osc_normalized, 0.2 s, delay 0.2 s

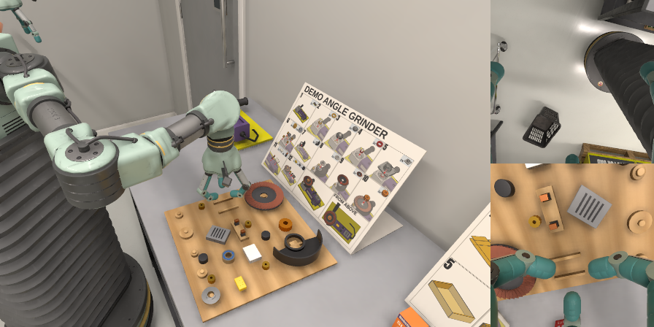R 103 -639 104, 0 0 -100, 1 100 0, 36, tips 0 -26 132, 22 13 133, -22 13 133. L 391 226 338, 0 0 -100, 0 -100 0, 142, tips 0 82 147, 71 -41 147, -71 -41 147. Base. Camera -449 -882 663, 75 25 -61, 32 -95 0

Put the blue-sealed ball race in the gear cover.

[-0.228, -0.106, -0.104, 0.001, 0.008, -0.052, 0.50, 0.000, 0.000, 0.000, 0.000, 0.000, 0.000, 0.000, 0.000, 0.000, 0.000, 0.000, 0.000, 0.000, 0.000, 0.000, -1.00, 0.000, 0.000, 0.000, 0.000, 0.000, 0.000, 0.000, 0.000, 0.000, 0.000, 0.000, 0.000]
